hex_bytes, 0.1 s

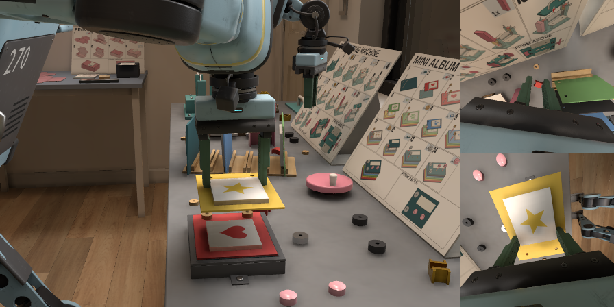R 7 236 698, 1 100 0, -99 1 -12, 73. L 198 212 1213, 0 100 0, -43 0 -90, 22. Base. Camera 348, 0 27 96, 100 0 0

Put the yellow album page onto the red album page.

7DE80D8178008008006DD800800800800800800CD4800800800
